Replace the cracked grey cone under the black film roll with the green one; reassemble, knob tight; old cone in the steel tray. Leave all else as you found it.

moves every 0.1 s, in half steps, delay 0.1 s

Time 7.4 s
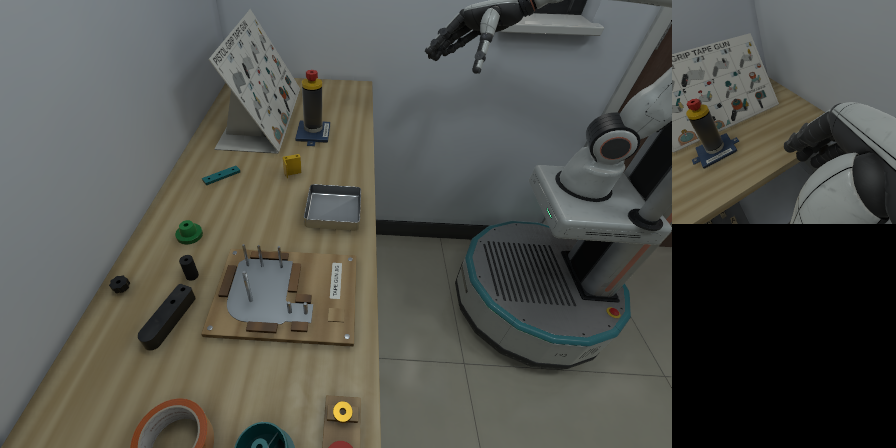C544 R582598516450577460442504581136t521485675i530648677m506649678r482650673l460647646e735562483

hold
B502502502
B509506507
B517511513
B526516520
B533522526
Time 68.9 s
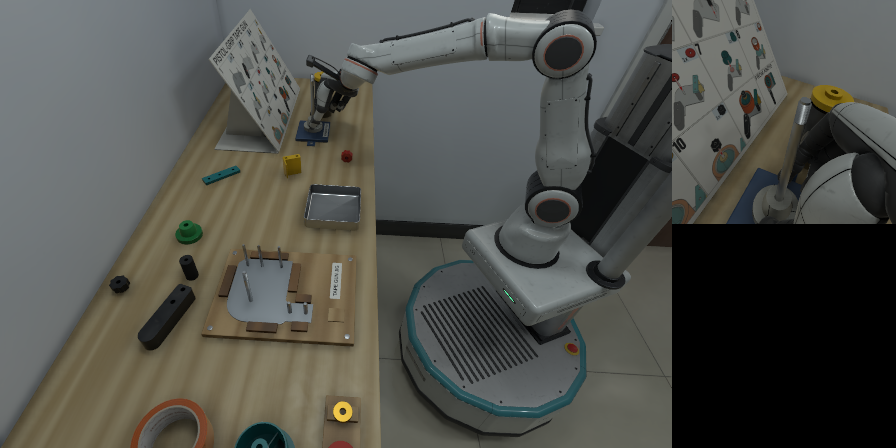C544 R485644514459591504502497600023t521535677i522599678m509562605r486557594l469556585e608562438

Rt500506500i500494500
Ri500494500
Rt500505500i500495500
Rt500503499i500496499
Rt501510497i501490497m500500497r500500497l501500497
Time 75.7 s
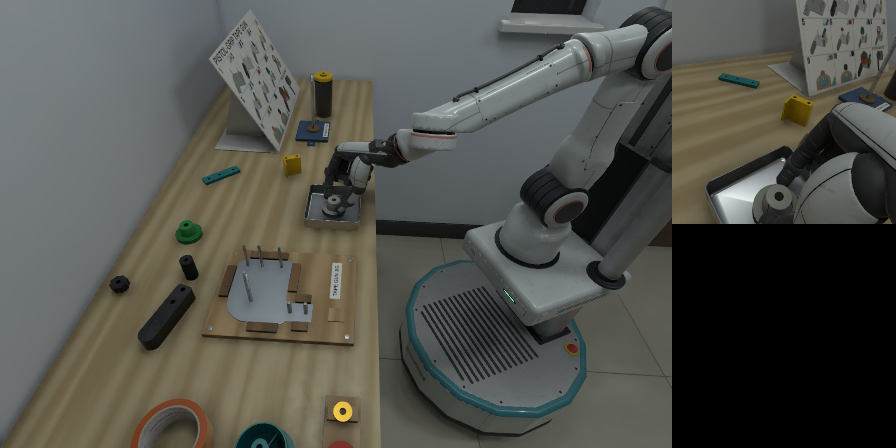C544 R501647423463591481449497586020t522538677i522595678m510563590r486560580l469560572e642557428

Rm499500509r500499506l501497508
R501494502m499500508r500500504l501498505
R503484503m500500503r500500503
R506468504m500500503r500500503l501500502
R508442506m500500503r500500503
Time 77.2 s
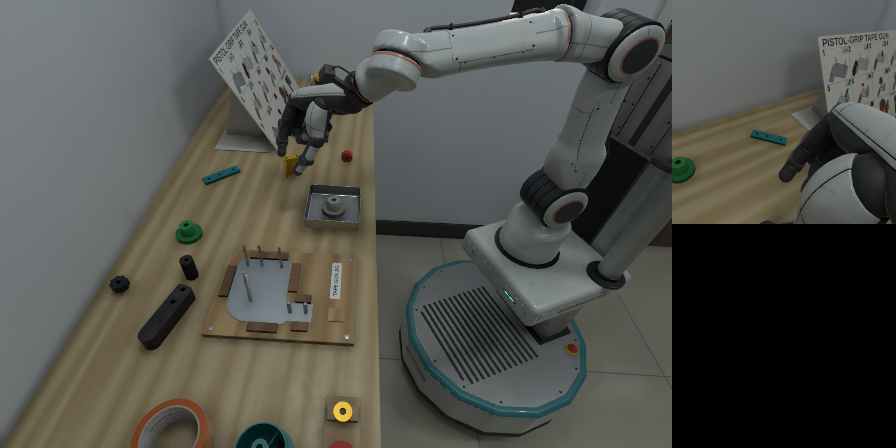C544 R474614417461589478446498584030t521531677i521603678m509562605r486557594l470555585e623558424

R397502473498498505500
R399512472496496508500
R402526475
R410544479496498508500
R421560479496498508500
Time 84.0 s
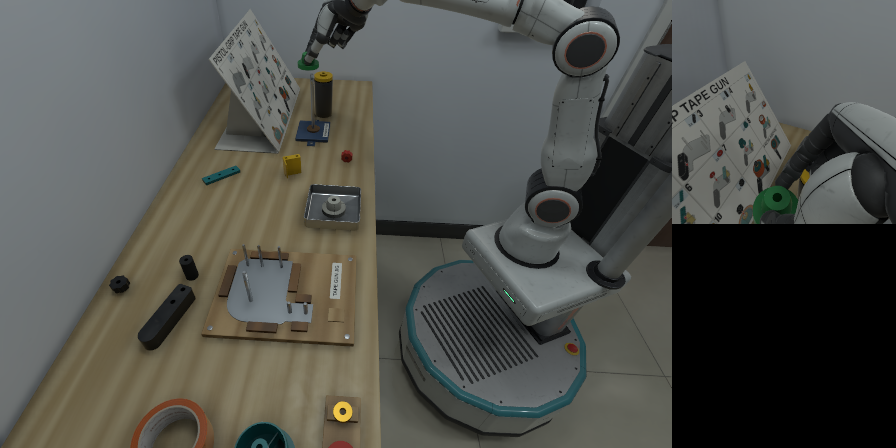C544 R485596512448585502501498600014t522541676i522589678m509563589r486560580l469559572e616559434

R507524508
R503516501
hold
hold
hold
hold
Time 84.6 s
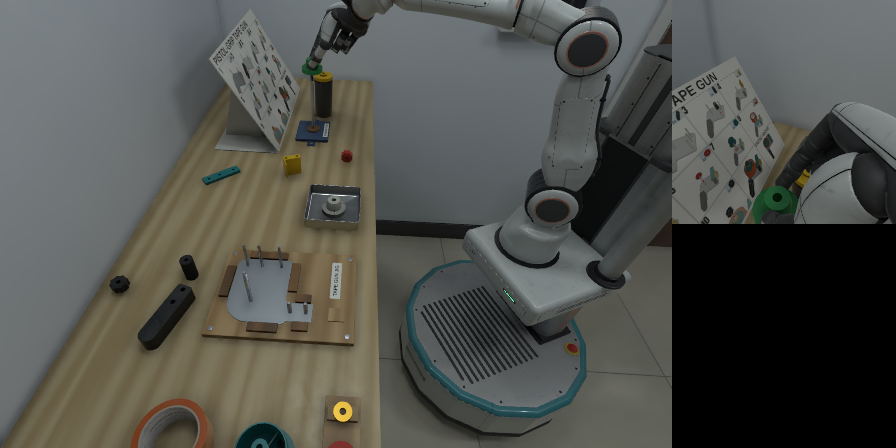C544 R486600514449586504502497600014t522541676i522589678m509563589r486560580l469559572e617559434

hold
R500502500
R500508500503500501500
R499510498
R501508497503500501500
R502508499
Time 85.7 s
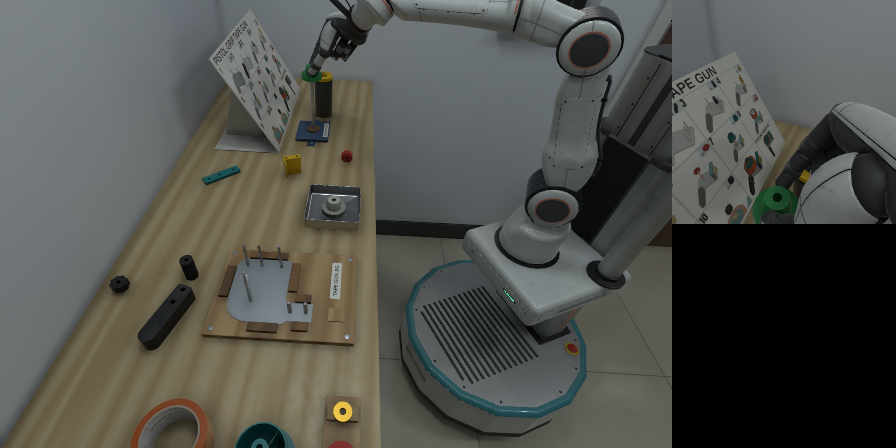C544 R486605514448585505503495600014t522541676i522589678m509563589r486560580l469559572e617559434

R502508499
R502508499
R502508499
R502508499
R502504499
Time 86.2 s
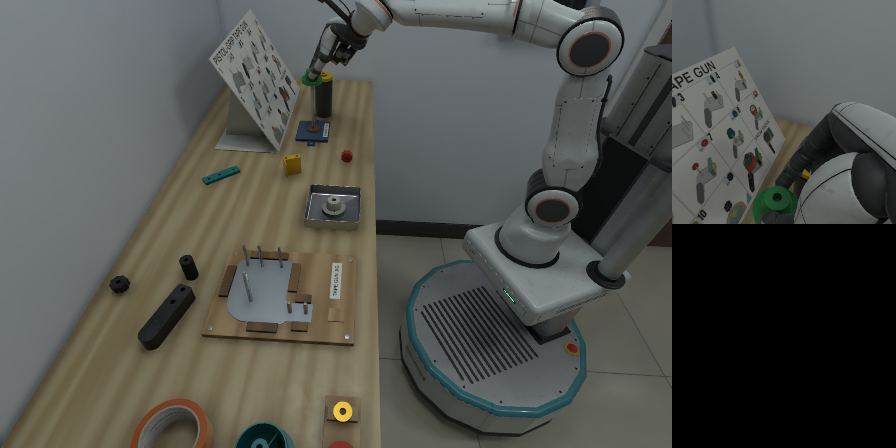C544 R486608514448585505503495600014t522541676i522589678m509563589r486560580l469559572e617559434

hold
hold
R502508499
R500520500
R500540500
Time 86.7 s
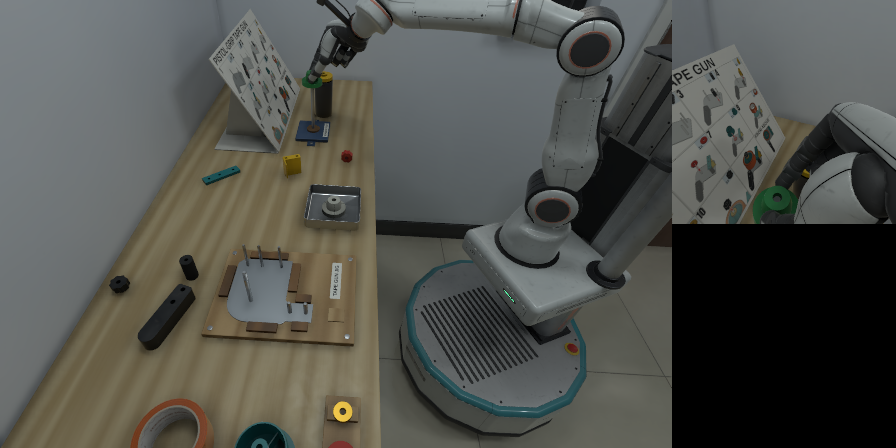C544 R486610514448585505502495600014t522541676i522589678m509563589r486560580l469559572e617559434

R502558499
R501572497
R499574498
R500576500
R502576499
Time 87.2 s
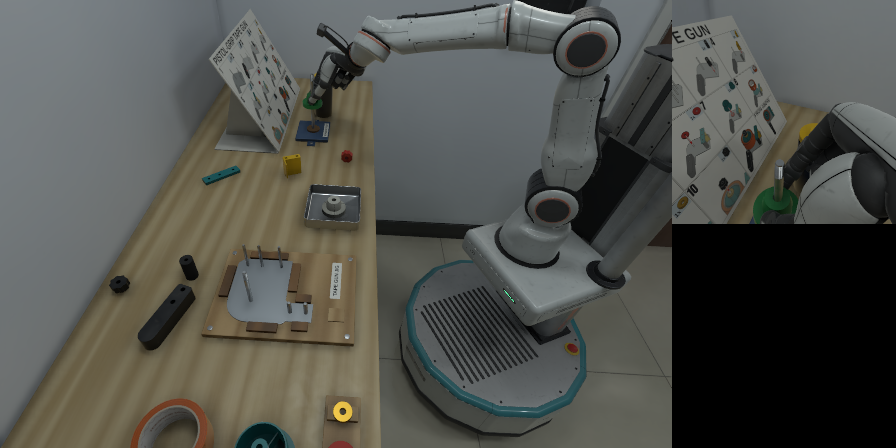C544 R486627514448585505502495600014t522541676i522589678m509563589r486560580l469559572e616559435

R502568499
R500562500
R500544500
R501524497
R501510497
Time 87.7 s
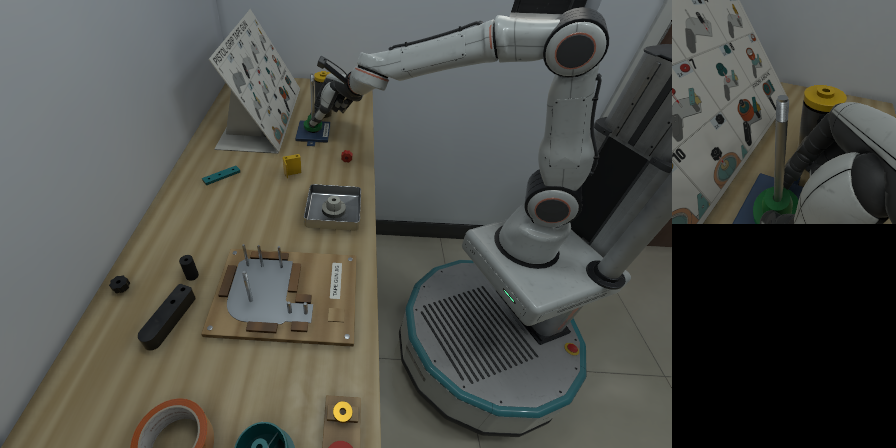C544 R486644514448585505502495600014t521541676i522589678m509563589r486560580l469559572e613560436

hold
R500502500
hold
Rt501514497i502485496
R500500500t501505499i501495499
R500498500t500499500i500501500
Rt500499500i500501500
Rt500499500i500502500
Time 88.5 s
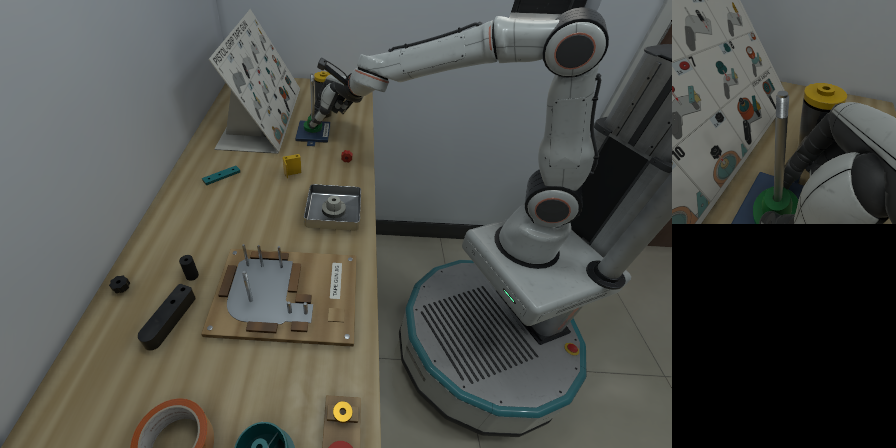C544 R486644514448585505502495600016t522540676i522590678m509563589r486560580l469559572e612560436

Rt500498500i500502500
R502498499t500494500i500507500m500499503r500499502l500499502
Rt500489500i500510500r500496504
Rt500493500m500499510r500498508l500499506
R508492499t500498500m499499512r500499506l502496506
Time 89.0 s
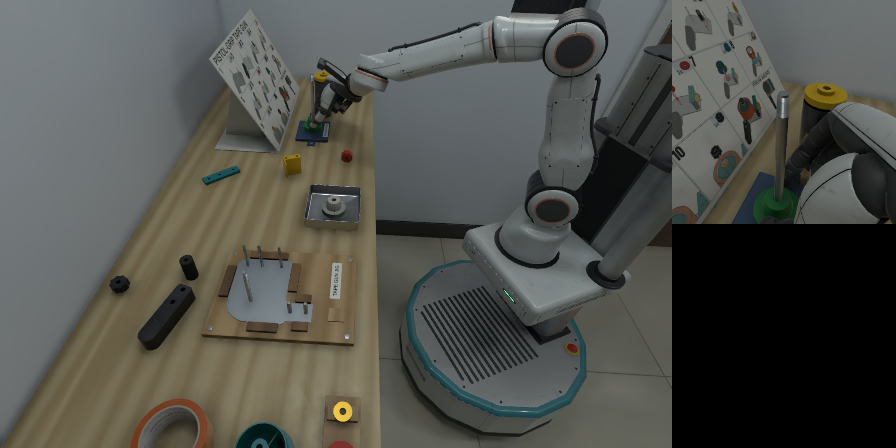C544 R486644514448585505503495600026t521533676i521598678m509562591r486558582l469558573e612560436

R518486498r500500504l501498507
R540472499m500500506r500500503l501499506
R557458499t500499500r500500503
R554436498500502500500t500493500i500506499r500500503
R544418497499504498500t500488500i500511499r500500503l500500501
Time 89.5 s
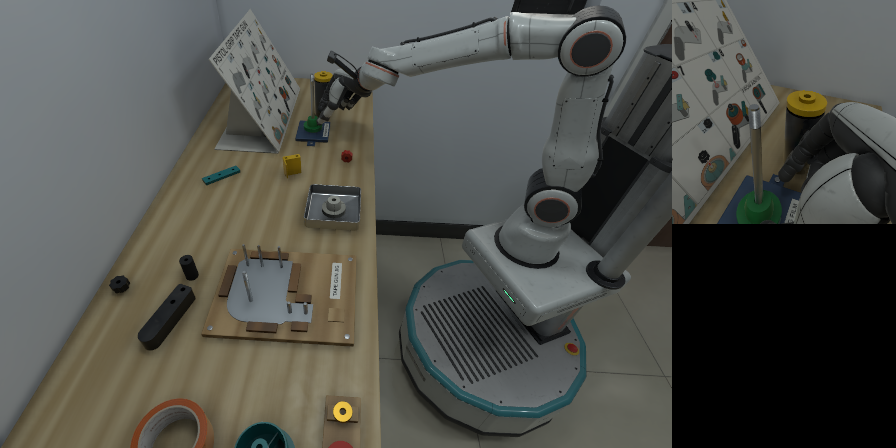C544 R493639514448585506503495600030t521531676i522603679m509561604r486557590l470556583e620558433

R530408506499506498500r500500503l500500501
R517410519497510499500
R511426543497512499500
R511452566498512501500
R511478579500510500500
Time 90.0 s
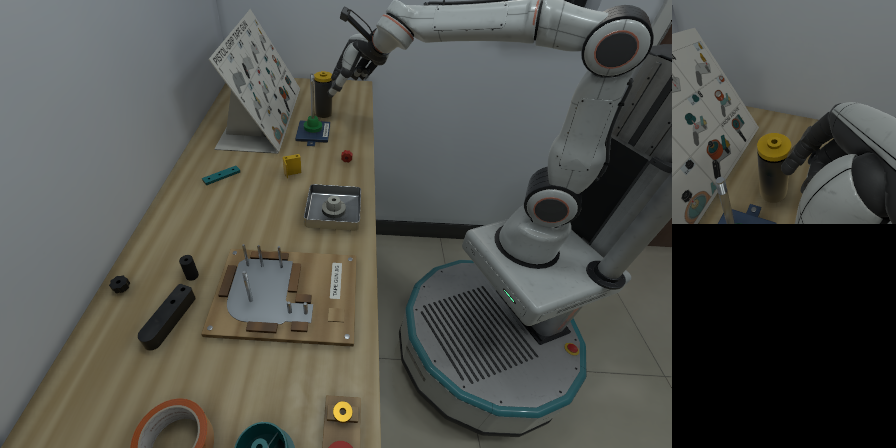C544 R501616519448585509510496599047t521519676i522614678m509561605r486557594l469556584e626557431

R511494579500510500500
R509502561500508500500
R505502537
R504498518503504501500
hold
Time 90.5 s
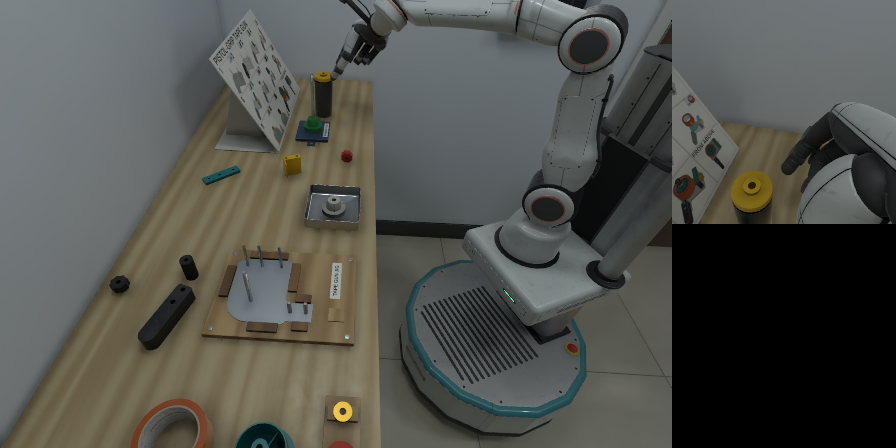C544 R503614537449586511517498598047t521519676i522614678m509561605r486557594l469556585e620559436

hold
hold
hold
R499498498
R499498496
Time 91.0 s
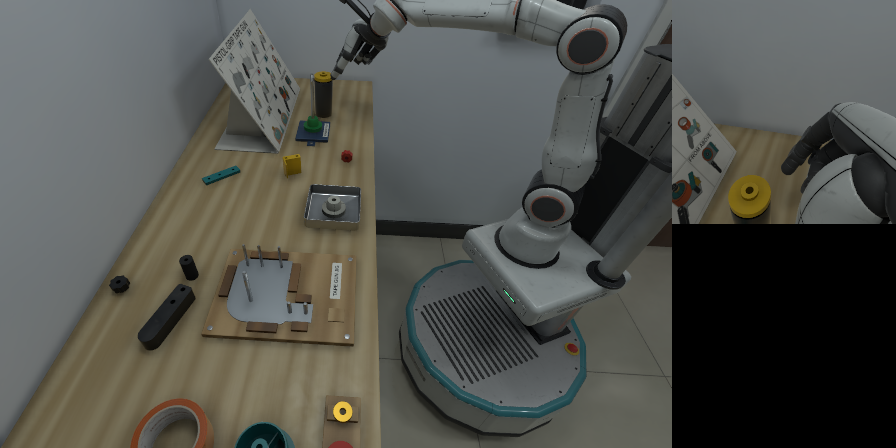C544 R504614537449585512519497598047t521519676i522614678m509561605r486557594l469556585e620559436

hold
hold
hold
R496506501
R488514508
R478528516
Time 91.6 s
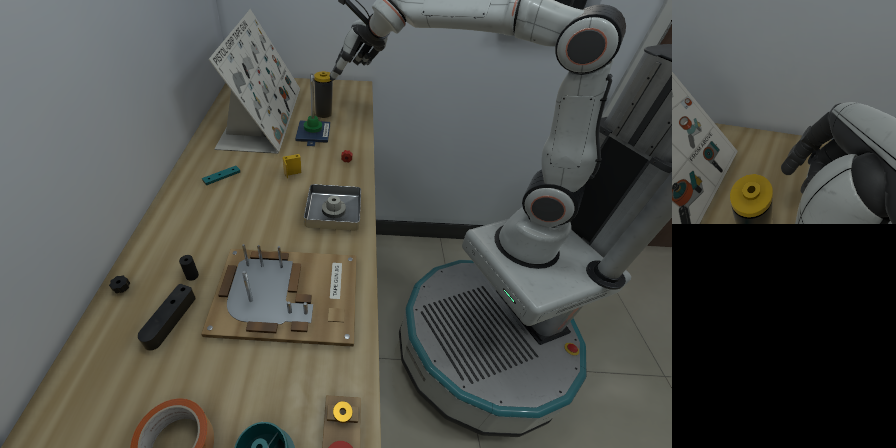C544 R503615537449585512519497598047t521519676i522614678m509561605r486557594l469556585e619559437

R471540521
R468544518
R469540515t500506500i500497500
R479530507t500508500i500495500
R486520503
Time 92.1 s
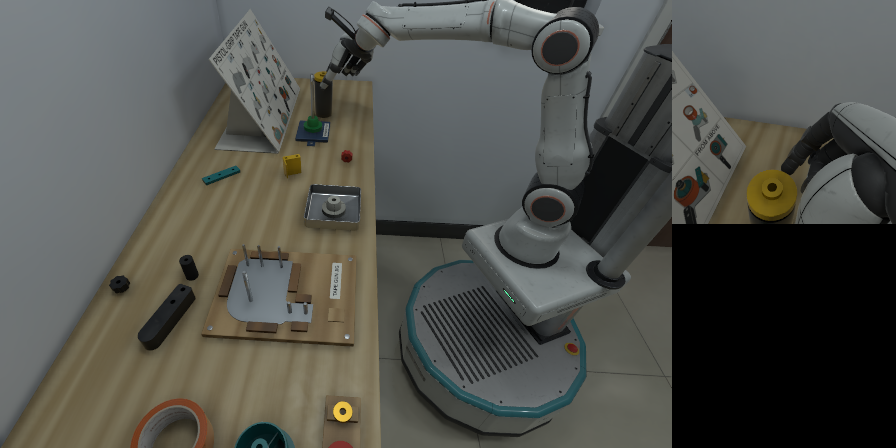C544 R495626543450586512519497598044t521522676i522612678m509561605r486557594l469556585e611561442

R496506499t500504500i500496500
Rt500503500i500496500
Rt500503500i500496500
R502498499t500504500i500496500
Rt500504500i500496500
Rt500502500i500498500
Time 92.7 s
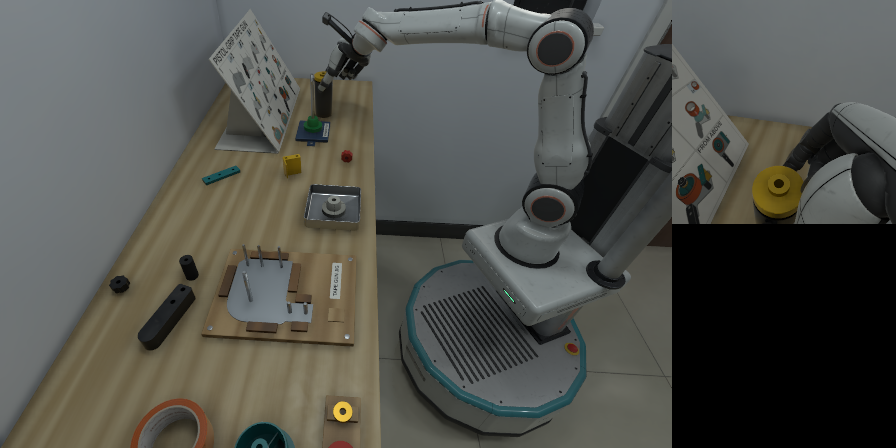C544 R493628543449585512519497598033t521529677i522605678m509561605r486557594l469556585e609562443

Rt501509499i501492499m500500497r500500497l501500497
Rt501517497i501485498m500500495r500500496
Rt502519496i502483497r500500496l501501496
Rt501520496i502482497m500500495r500500496l501501496
R502496499i502481496m500500496r500500496
R501486497m500500496r500501496l500501497
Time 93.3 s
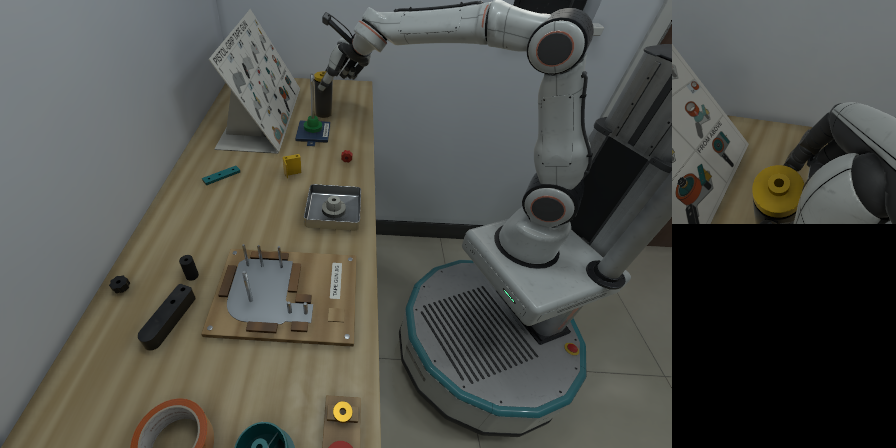C544 R493628543449585512519497598030t522531676i522604678m509562598r486557588l470557579e609562443

R501472497m500500496r499501496l500501497
R501444497m500500496r499501496l500501497
R502420499m500500496r499501496l500501497
R504400499m500501496r500501497l500501497
R504396499
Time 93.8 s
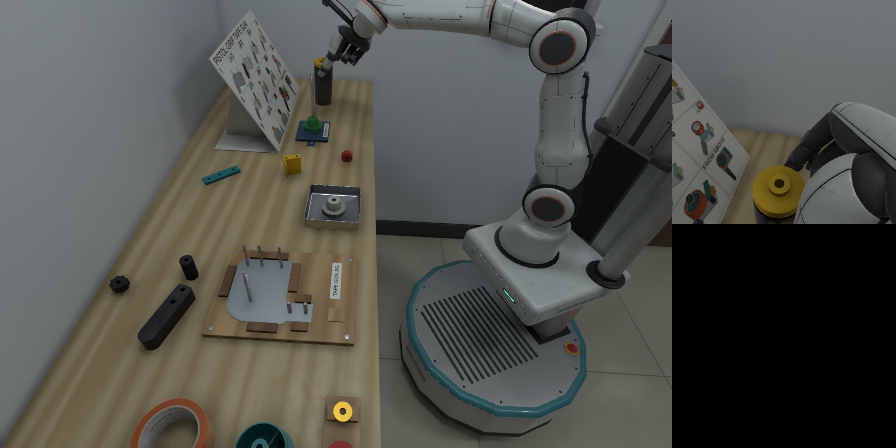C544 R493615543449585512519497598030t521531677i521603678m509562592r486558582l469559574e610562443

R501392497m500502498r500502498l500501498
R501394497
R501394496500498500500
R500398487
R494420466500494500500
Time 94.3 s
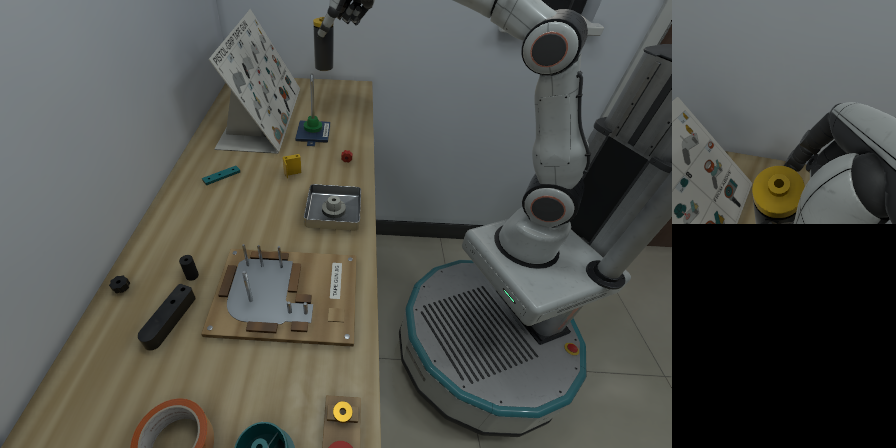C544 R493586542450585512518497598032t521531677i521603678m509564589r486560580l469560572e607563444

R486442443501490502500
R481468422501488502500
R477488406500486500500
R477504411500486500500
R481512424500486500500
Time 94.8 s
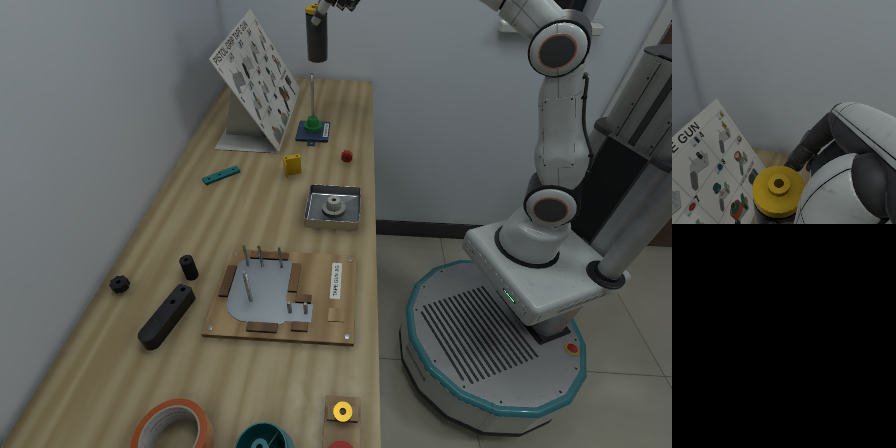C544 R488576523449585507508497600032t521531677i521603678m509564589r486560580l469560572e608562441

R489534451498490501500
R495558474
R499578490498498501500
R501582497
R503582501
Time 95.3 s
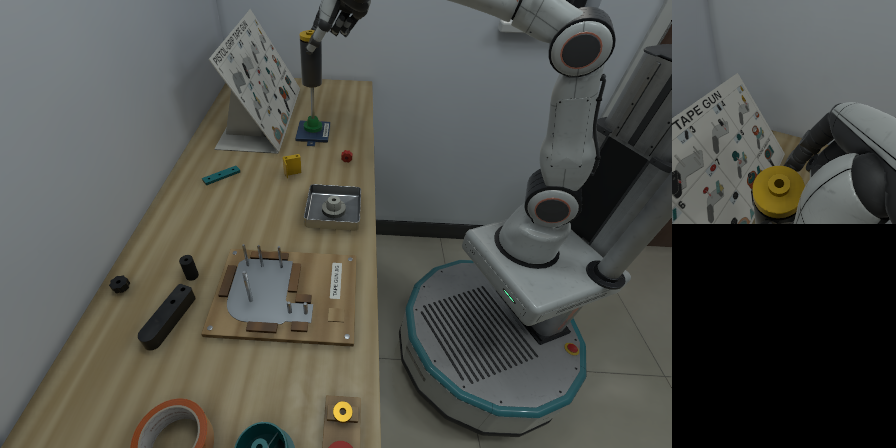C544 R485591513448585504502497600032t521531677i521603678m509564589r486560580l469560572e614560435

R503574501
R504552499
R504530499
R504512499
hold
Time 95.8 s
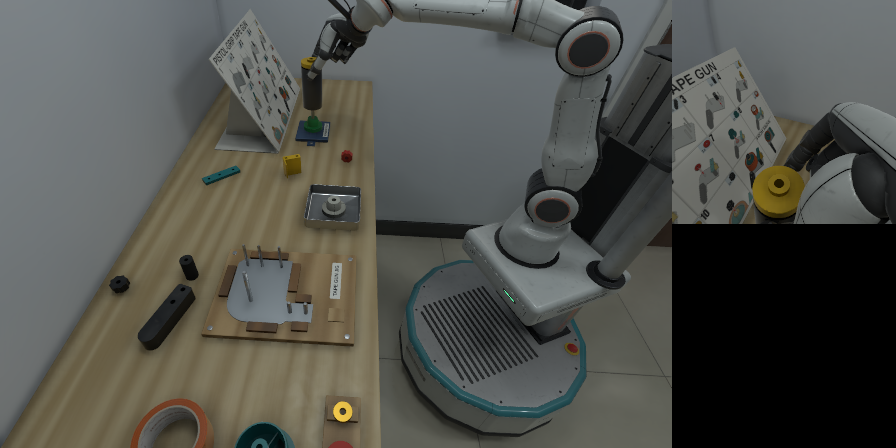C544 R486606514448585504502497600032t521531677i521603678m509564589r486560580l469560572e617559434

hold
hold
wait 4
R502500499
R502504499501500502500
R502516499
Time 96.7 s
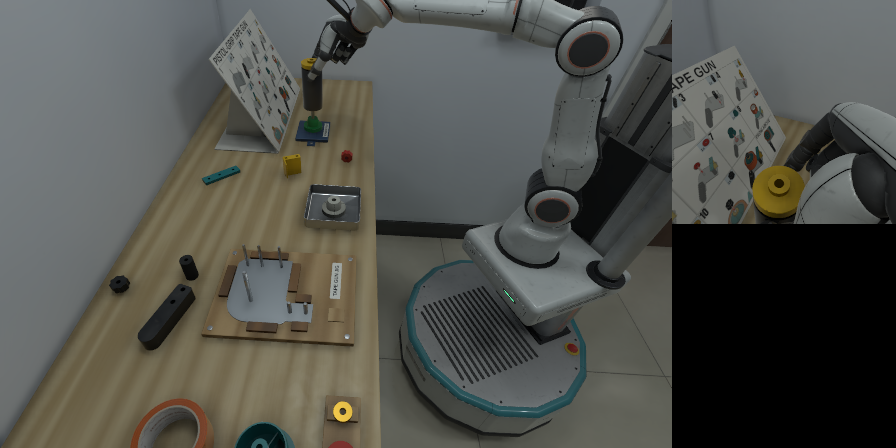C544 R486607514448585504503497600032t521531677i521603678m509564589r486560580l469560572e617559434

R502524499
R504526499
R506520500
R503510501
R497502503
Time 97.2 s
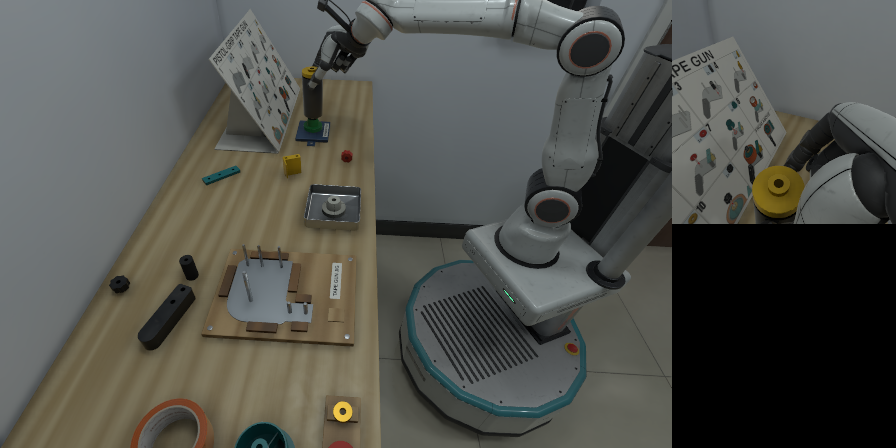C544 R486613514448585504502497600032t521531677i521603678m509564589r486560580l469560572e618559434

R497500497
R499502492
R502506495
R504510501
R503518501
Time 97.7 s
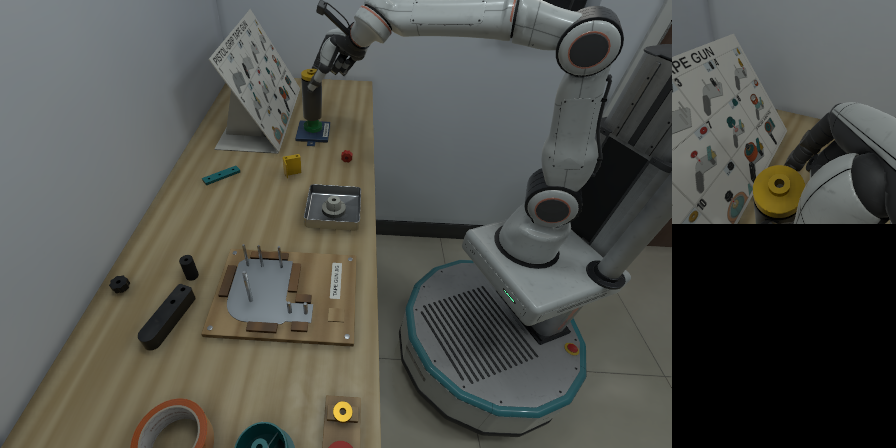C544 R485614513447585504503497600032t521531677i521603678m509564589r486560580l469560572e617559434

R503520501
R502520499
R502516499
R502510499
R502502499
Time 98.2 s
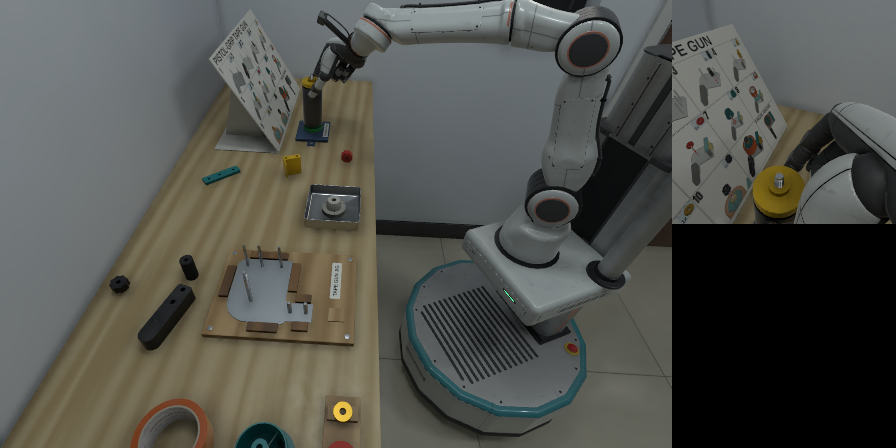C544 R486620514447585504502497600032t521531677i521603678m509564589r486560580l469560572e617559434

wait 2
R502498499t500510499i501491499
R502496499t500499500i500499500
Ri500501500
Rt500499500i500501500
Rt500499500i500502500
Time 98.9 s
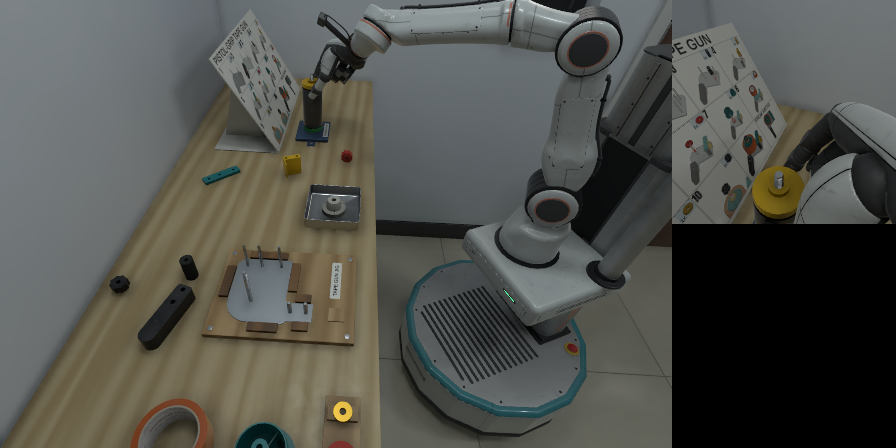C544 R486620514448585504503497600035t521529677i521605678m509564589r486560580l469560572e617559434

Rt500498500i500502500
Rt500490500i500509500m500499506r500500504l501498504
Ri500508500m500499508r500498505l500498504
Ri500505500m500500508r500496506l501497508
Rm500500508r500498508l500499505
R502498499m500499507l500500504
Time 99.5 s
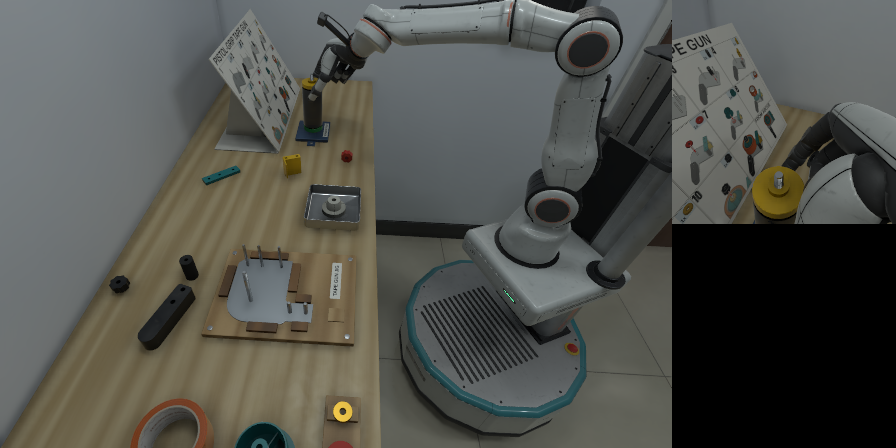C544 R486620514447585504503497600049t521519677i521614678m509563598r486557586l469557579e617559434

R513498500m500499506r500501505l501500502
R529498498r500500503l501500502
R552498496502498499500r500500503l501500502
R569500490505496496500t500503500i500497500l501499503
R564500482511490488500t500509500i500492500
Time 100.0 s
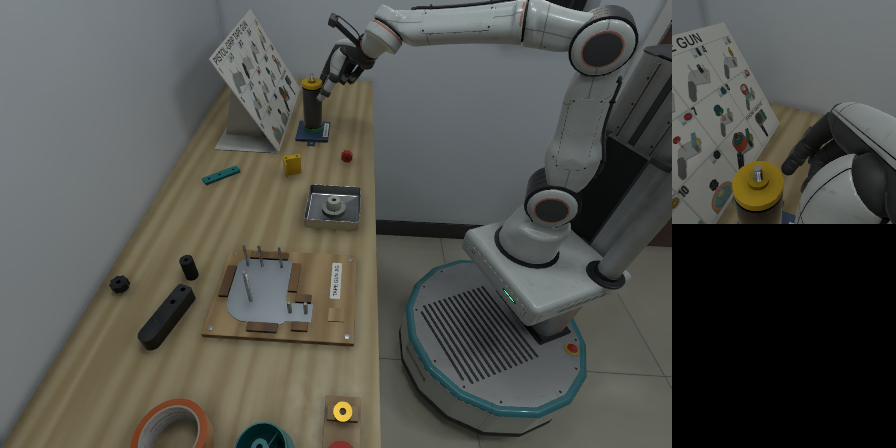C544 R494620513448585504501496600048t521518677i521614678m509562605r486557593l470557583e622558432

R548502472517484481500t500512500i500488500l500499501
R527506469518482479500t500502500i500498500
R516506467519480476500t501507499i501493499m500500498r500500498l500500498
R507506466519480476500t500503500i500497500m499500501r499500500l501500500
R505506466519480476500t500504500
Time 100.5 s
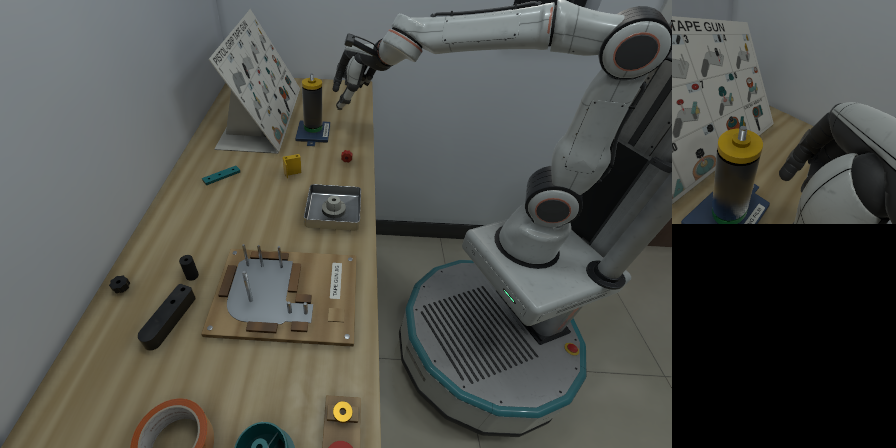C544 R504622506463592512483481597032t521529676i522603678m509562604r486557593l470556583e633557427

R503508467519480476500t500504500i500496500m500500501r499500500
R503508467520478478500t501512498i501488498m500500496r500500496l500501497
R505510466520478478500t500503500i500497500m500501500r501500500l500500501
R505510466520480478500t499497501i499504501m500500502l500500501
R502510465520480478500t499493501m500500503r500500502
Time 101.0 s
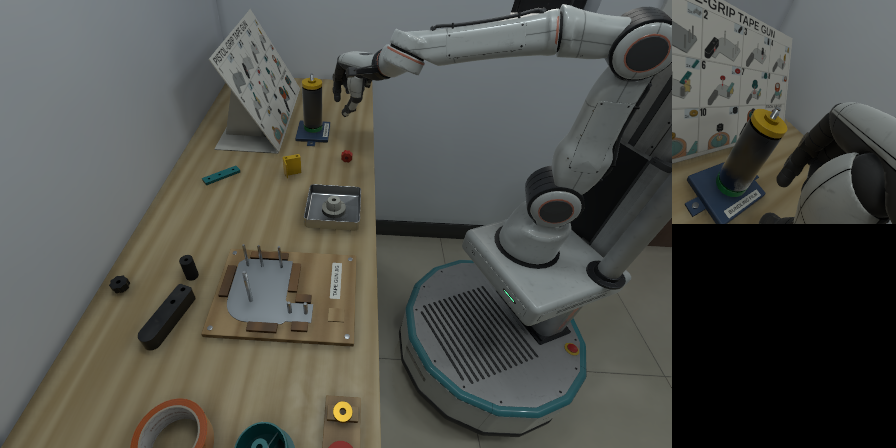C544 R506624498480595524460469586021t522537676i522596677m509562604r486557593l470556584e635557426

R504510464520478478500t500496500
R504512464520480478500
R504512464520480478500
R504514464520480478500
R504514464518480479500
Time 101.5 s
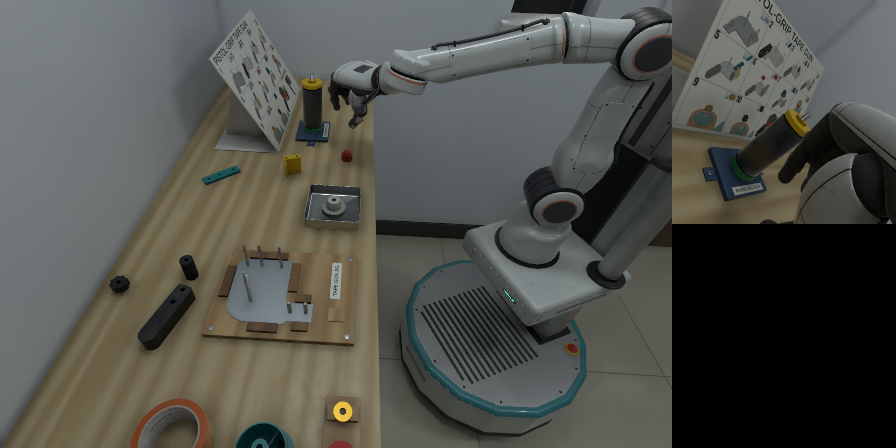C544 R508627489493591541437464569029t521532677i521601678m509562606r486557594l470556584e637557426

R504516464517480477500
R506516464517480477500
R506516462520480478500
R506516464520480478500
R506520462520478478500
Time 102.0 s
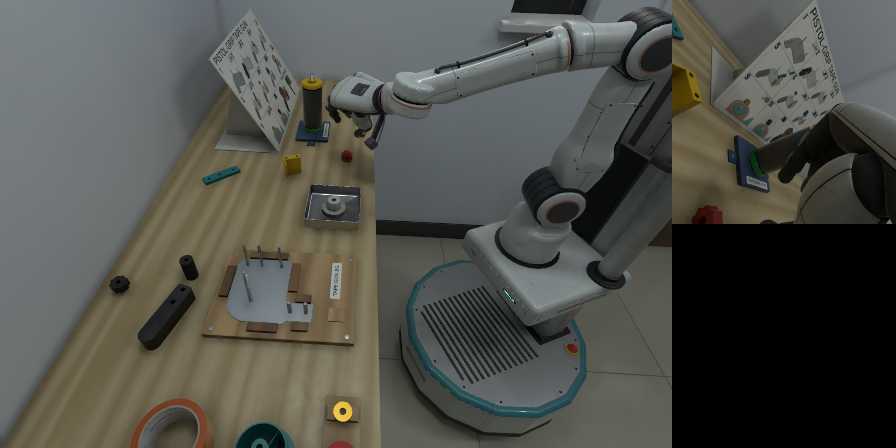C544 R510631479503582557418469548029t521532677i521601678m509562606r486557594l470556584e638557426

R504518464518480479500
R504518464517480477500
R506520462519480476500
R506522462520480478500
R506522462520480478500
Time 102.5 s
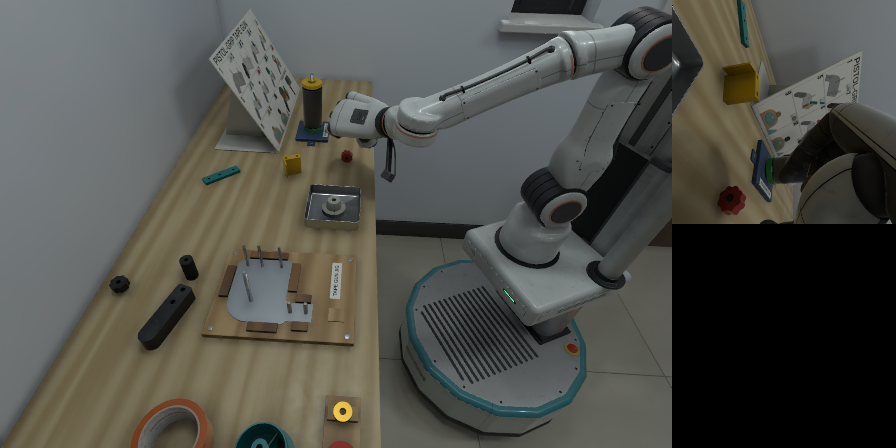C544 R511636470506568573405481525029t521532677i521601678m509562606r486557594l470556584e637557427

R506522464518480479500
R506522464518480479500
R506518470515484482500
R503512480509490488500
R501506491504496494500
